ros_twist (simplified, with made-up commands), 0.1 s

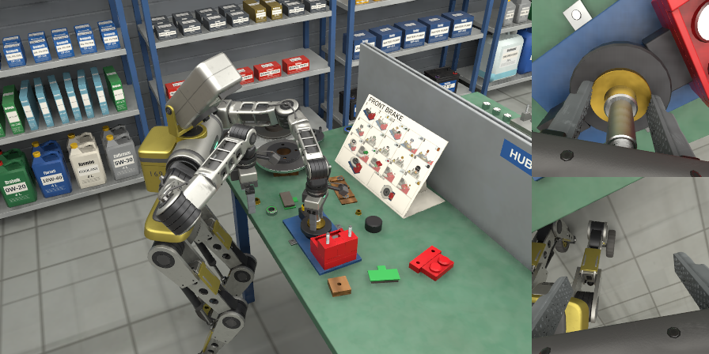R 258 -220 253, 1 0 -100, 33 -94 0, 104. L 452 -89 63, 0 0 -100, -26 -97 0, 55. Base. Camera 508 -1359 1149, -14 80 -58, 99 13 -5

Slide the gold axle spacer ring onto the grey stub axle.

right_twist: {linear: {x: 0.000, y: 0.000, z: 0.000}, angular: {x: 0.00, y: 0.00, z: 0.00}}
right_gripper: {position: 0.104}
left_twist: {linear: {x: 0.000, y: 0.000, z: 0.000}, angular: {x: 0.00, y: 0.00, z: 0.00}}
left_gripper: {position: 0.070}
cmd_vel: {linear: {x: 0.000, y: 0.000}, angular: {z: 0.00}}
